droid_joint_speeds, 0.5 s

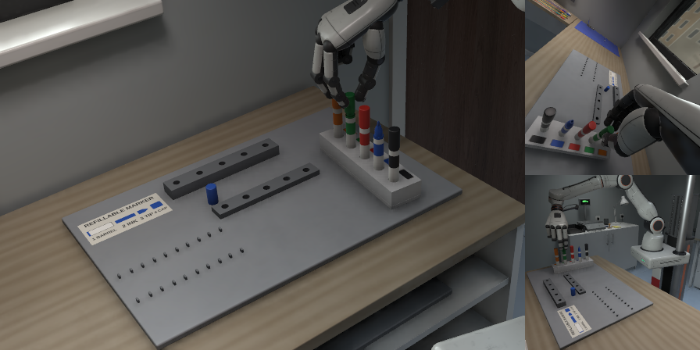R joints 5 34 74 -113 -89 103, 689 85 165, 3 3 -100, 9 100 3, 13, tips 22 47 176, 33 80 178, 9 81 178, -14 58 89, -30 56 81. Torso joints 510. Base. Camera -476 557 858, 80 -20 -56, -30 -95 -9

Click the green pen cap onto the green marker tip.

[0.00, 0.01, 0.01, 0.00, 0.02, -0.02, 1.00, 0.000, 0.006, -0.001, 0.000, 0.000, 0.000, 0.000, 0.000, 0.000, 0.000, 0.000, 0.000, 0.000, 0.000, 0.000, 0.000, 0.000, 0.000, 0.000]
